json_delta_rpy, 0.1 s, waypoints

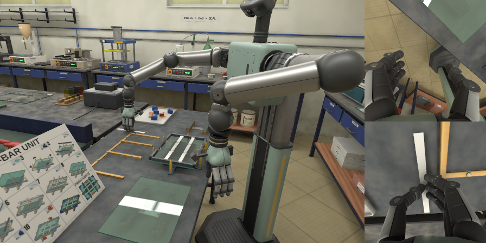R 633 -413 884, 0 0 -100, 54 84 0, 0, tips 0 -9 145, 23 7 147, 0 7 146, -23 7 147. L 410 376 989, 0 1 -100, 2 -100 -1, 89, tips 0 54 145, 23 -52 147, 0 -53 147, -23 -52 147. Base. Camera 715 960 1456, -28 -89 -36, -96 29 3

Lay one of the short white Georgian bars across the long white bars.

{"right": {"position": {"x": -3.4, "y": 3.1, "z": 3.9}, "rotation": {"roll": 0.0, "pitch": -0.1, "yaw": 0.8}, "thumb": {"thumb_x": 0.0, "thumb_y": 12.9, "thumb_z": -5.9}, "index": {"index_x": 0.0, "index_y": -6.9, "index_z": -3.1}, "middle": {"middle_x": 0.0, "middle_y": -5.8, "middle_z": -2.8}, "ring": {"ring_x": 0.0, "ring_y": -6.7, "ring_z": -2.8}}, "left": {"position": {"x": 0.3, "y": 0.2, "z": 0.1}, "rotation": {"roll": 0.0, "pitch": -0.1, "yaw": -0.4}, "thumb": {"thumb_x": 0.0, "thumb_y": 0.4, "thumb_z": 0.0}, "index": {"index_x": 0.0, "index_y": -0.4, "index_z": 0.0}, "middle": {"middle_x": 0.0, "middle_y": -0.4, "middle_z": 0.0}, "ring": {"ring_x": 0.0, "ring_y": -0.4, "ring_z": 0.0}}, "base": {"forward": 0.2, "left": -0.4, "turn_left": 0.0}}
